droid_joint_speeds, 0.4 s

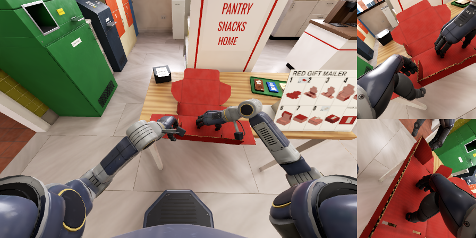R joints 61 50 -76 103 74 -75 -53, 456 -156 817, 21 -2 -98, 18 98 2, 77, tips 14 0 124, 20 93 125, 4 93 125, -13 94 122, -27 93 108. L joints 35 31 -75 127 13 -91 53, 398 15 865, 5 -29 -96, -99 12 -9, 49, tips 16 -15 124, 20 -78 125, 4 -79 125, -12 -79 122, -28 -82 109. Torso joints 489. Base. Head 0 52. Camera 105 0 1344, 62 0 -79, 0 -100 0

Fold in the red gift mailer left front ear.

[0.00, 0.00, 0.00, 0.00, 0.00, 0.00, 0.00, 0.21, 0.000, 0.000, 0.000, 0.000, 0.000, 0.000, 0.000, 0.000, 0.000, 0.000, 0.000, 0.000, 0.000, 0.000, 0.000, -0.27, 0.03, 0.03, -0.06, -0.16, -0.07, 0.20, 0.93, 0.004, -0.059, -0.016, -0.001, 0.039, -0.008, 0.000, 0.025, -0.006, 0.000, 0.019, 0.000, 0.000, 0.018, 0.000, 0.000, 0.000, 0.000, 0.000, 0.00, 0.00]
